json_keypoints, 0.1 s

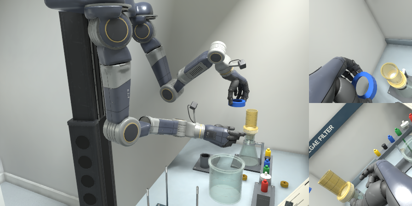R 484 64 167, 80 58 -15, 58 -81 0, 30, tips 15 16 125, 15 78 125, 6 43 74, -10 40 66, -22 39 60. L 490 157 271, -1 1 -100, -76 -65 0, 62, tips 15 -10 124, 21 -86 126, 4 -87 125, -13 -81 122, -28 -82 109. Base. Camera 337 -882 555, -19 94 -28, 98 19 -4
{"right": {"points": [387.4, -4.7, 185.1, 469.3, 84.6, 166.9, 498.4, 44.0, 166.9], "thumb": [14.7, 15.9, 124.7], "index": [15.1, 78.3, 125.5], "middle": [6.2, 43.5, 74.0], "ring": [-10.2, 40.3, 65.9], "little": [-21.7, 38.8, 59.7]}, "left": {"points": [490.7, 155.7, 390.7, 458.6, 129.9, 270.7, 521.2, 183.1, 270.7], "thumb": [15.3, -9.6, 124.4], "index": [21.1, -86.2, 125.6], "middle": [3.9, -87.2, 125.2], "ring": [-12.6, -81.1, 121.7], "little": [-27.7, -82.0, 109.0]}, "base": [0.0, 0.0, 0.000]}

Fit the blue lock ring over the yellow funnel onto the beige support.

{"right": {"points": [387.1, -1.0, 177.8, 470.8, 86.3, 157.7, 498.9, 45.1, 157.8], "thumb": [14.7, 15.6, 124.7], "index": [15.1, 78.5, 125.5], "middle": [6.2, 43.5, 74.1], "ring": [-10.3, 40.3, 65.9], "little": [-21.1, 38.8, 58.9]}, "left": {"points": [526.1, 121.7, 403.1, 500.4, 99.9, 283.1, 552.2, 143.4, 283.1], "thumb": [16.2, -35.0, 120.5], "index": [20.4, -70.4, 124.5], "middle": [4.6, -77.5, 123.8], "ring": [-12.5, -79.1, 121.6]}, "base": [0.1, 0.0, 0.000]}
